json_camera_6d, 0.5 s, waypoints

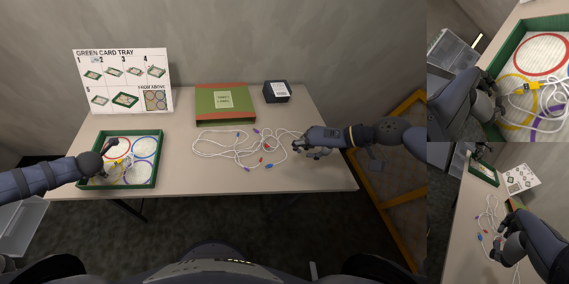R 299 41 592, -16 51 84, -90 -42 8, 8, tips 17 30 106, 18 64 108, 6 43 74, -10 40 66, -21 39 60. L -449 128 703, 0 58 81, 90 36 -25, 5, tips 17 -32 107, 18 -62 107, 6 -43 74, -10 -40 67, -21 -39 60. Base. Head 0 54. Camera 1464, 0 -58 -81
{"right": {"position": [0.299, 0.041, 0.592], "rotation": [-0.397, 0.748, -0.532, -0.904, -0.420, 0.083], "gripper": 0.008, "thumb": [0.017, 0.030, 0.106], "index": [0.018, 0.064, 0.108], "middle": [0.006, 0.043, 0.074], "ring": [-0.010, 0.040, 0.066], "little": [-0.021, 0.039, 0.060]}, "left": {"position": [-0.449, 0.128, 0.703], "rotation": [0.443, -0.729, 0.522, 0.896, 0.363, -0.254], "gripper": 0.005, "thumb": [0.017, -0.032, 0.107], "index": [0.018, -0.062, 0.107], "middle": [0.006, -0.043, 0.074], "ring": [-0.010, -0.040, 0.067], "little": [-0.021, -0.039, 0.060]}, "base": [0.000, 0.000, 0.000], "head": [0.000, 0.948]}

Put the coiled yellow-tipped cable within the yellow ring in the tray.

{"right": {"position": [0.299, 0.041, 0.592], "rotation": [-0.397, 0.747, -0.533, -0.904, -0.420, 0.084], "gripper": 0.008, "thumb": [0.018, 0.031, 0.107], "index": [0.018, 0.064, 0.107], "middle": [0.006, 0.043, 0.074], "ring": [-0.010, 0.041, 0.065], "little": [-0.021, 0.040, 0.060]}, "left": {"position": [-0.448, 0.139, 0.720], "rotation": [0.445, -0.727, 0.523, 0.895, 0.364, -0.256], "gripper": 0.005, "thumb": [0.018, -0.033, 0.107], "index": [0.018, -0.062, 0.107], "middle": [0.006, -0.043, 0.074], "ring": [-0.010, -0.040, 0.067], "little": [-0.021, -0.039, 0.059]}, "base": [0.000, 0.000, 0.000], "head": [0.001, 0.948]}
